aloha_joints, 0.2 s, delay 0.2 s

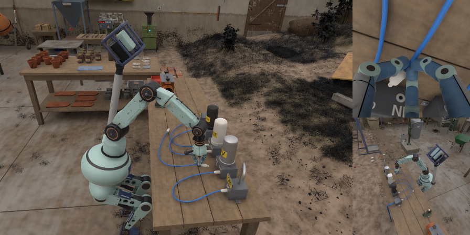R joints 28 20 93 9 52 -112, 470 -232 59, 7 -1 -100, 18 98 0, 1, tips 0 -12 146, 5 5 147, -4 4 147. Torso joints 93. Base. Camera 155 -1310 1015, 13 86 -50, 99 -12 4
[0.481, 0.348, 1.628, 0.161, 0.903, -1.951, 0.01, 0.000, -0.012, 0.146, 0.005, 0.005, 0.147, -0.004, 0.004, 0.147, 0.093, 0.000, 0.000, 0.000]

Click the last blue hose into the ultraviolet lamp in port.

[0.443, 0.377, 1.616, 0.163, 0.889, -2.120, 0.15, 0.000, 0.009, 0.134, -0.020, -0.011, 0.127, 0.022, -0.013, 0.125, 0.093, 0.000, 0.000, 0.000]
